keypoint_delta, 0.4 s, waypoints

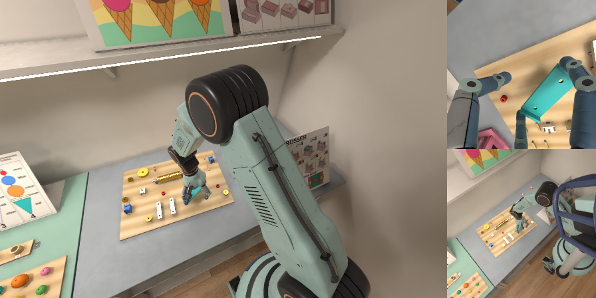R -95 667 365, 18 98 -11, -81 21 55, 96, tips 0 -26 147, 62 35 149, -62 35 149. Base. Camera 753, 0 72 69, 100 0 0

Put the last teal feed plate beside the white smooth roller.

R502500501487503509512496492i493499501m506500501 B503449500
